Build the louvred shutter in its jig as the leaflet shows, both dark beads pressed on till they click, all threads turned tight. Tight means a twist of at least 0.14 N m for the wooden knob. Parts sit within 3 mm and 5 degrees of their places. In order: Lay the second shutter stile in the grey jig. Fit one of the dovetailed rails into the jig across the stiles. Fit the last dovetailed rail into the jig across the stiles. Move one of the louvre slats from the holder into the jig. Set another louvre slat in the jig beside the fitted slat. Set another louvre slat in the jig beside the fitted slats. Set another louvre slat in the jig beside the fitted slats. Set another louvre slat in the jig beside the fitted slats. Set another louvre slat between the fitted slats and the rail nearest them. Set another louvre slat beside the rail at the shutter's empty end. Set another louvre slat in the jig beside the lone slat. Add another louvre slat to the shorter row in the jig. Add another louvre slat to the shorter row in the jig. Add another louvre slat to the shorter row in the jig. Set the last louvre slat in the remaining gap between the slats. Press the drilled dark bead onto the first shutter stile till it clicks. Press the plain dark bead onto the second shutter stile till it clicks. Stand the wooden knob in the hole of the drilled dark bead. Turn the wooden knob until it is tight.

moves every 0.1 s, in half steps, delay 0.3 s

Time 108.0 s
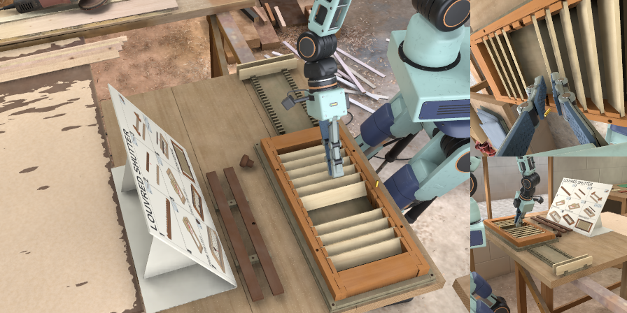C547 R545747471516584447476555580012e565608520

R470496609518500505500
R467496610518500505500
R468496608519500503500
R467496610519500503500
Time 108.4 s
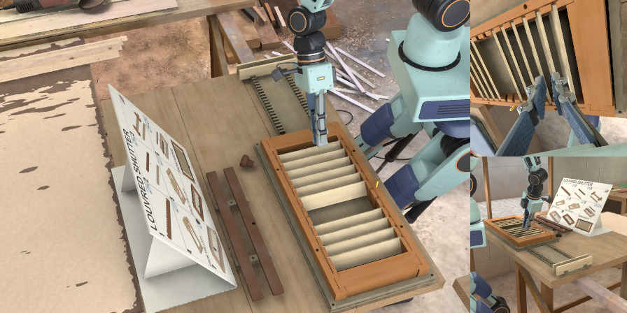C547 R539746491513589456474546585012e569604526

R467496610519500506500
R467496610518500505500
R466494611518500505500
R466496611518498505500
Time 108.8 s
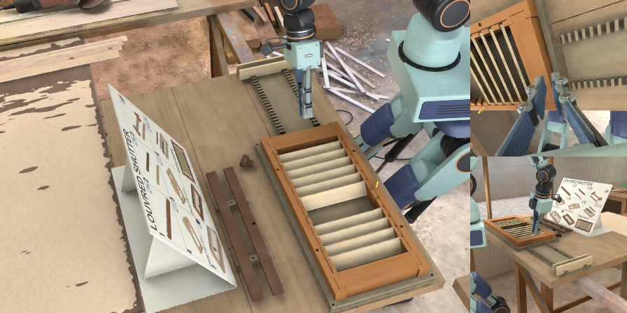C547 R532744518509595469473532591012e570603530

R467496610519498506500
R467494610519500506500e485508506
R468494608518500505500e481510506
R469496606518500505500e478512511
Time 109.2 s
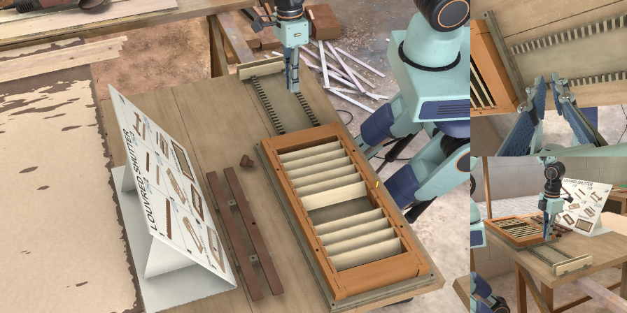C547 R525743542506598481471520594012e569603534

R468504608518500505500e471516516
R471512598515500506500e465520517
R480530569511500504500e464524516
R490542531
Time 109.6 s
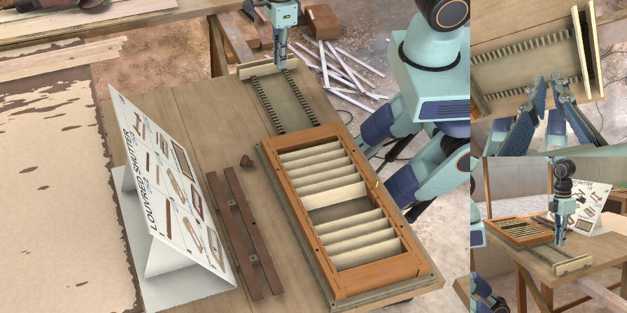C547 R518742566502600493471507595012e565606536

R497532510504500502500
hold
hold
hold
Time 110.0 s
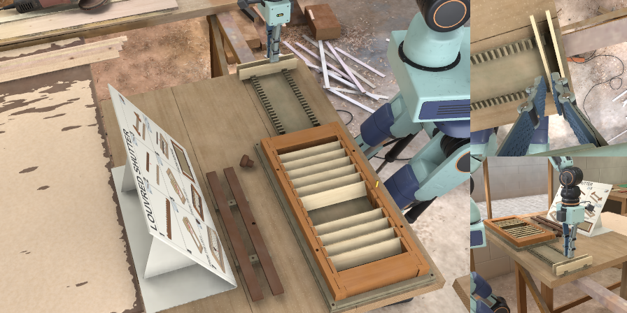C547 R515749579500600500470500596012e557611540

R501520498
R501536498501500498488
R498528499
R499508497
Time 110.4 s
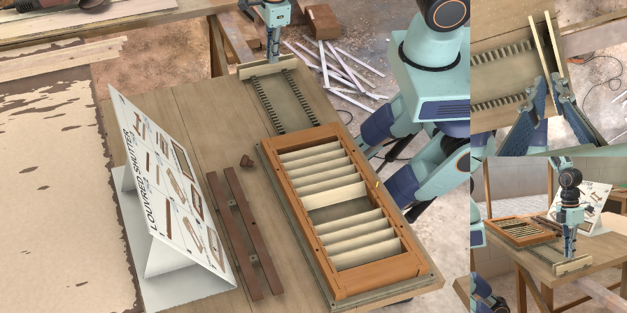C547 R515749579499600500470499596012e556611541

hold
R500500500
hold
R500498500
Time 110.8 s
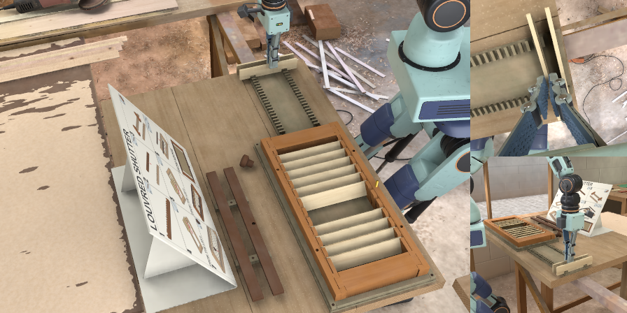C547 R515754578500600501470499596005e553614541

R500486500
R500472500
R500458500
R500450496
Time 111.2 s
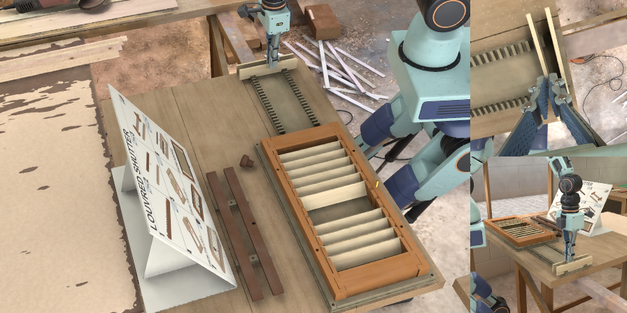C547 R515754578500600501470499596004e553614542

R509446471494500499500
R517450441490500497500
R525470418487500495500
R528492404483500493500
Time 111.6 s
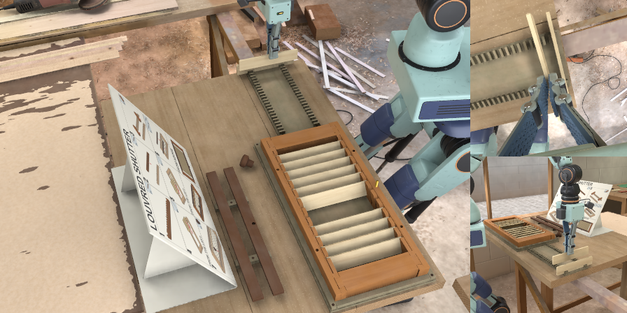C547 R515744577500600500470500595004e559610539

R528504399483500493500
R529504397482500495500e516492484
R529504397482500495500e513494484
R530504396481500494500e513494489
